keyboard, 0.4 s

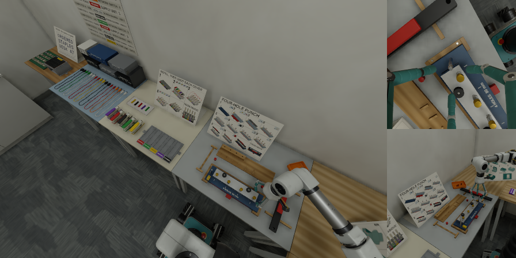R 361 930 146, 0 100 0, -99 0 12, 64, tips 0 -39 200, 33 19 200, -33 19 200. Base. Camera 1043, 0 85 53, 100 1 0

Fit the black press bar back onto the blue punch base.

> d86 f21 s6 e13 z40 thumb 0 -13 0 index 12 8 0 middle -12 6 0
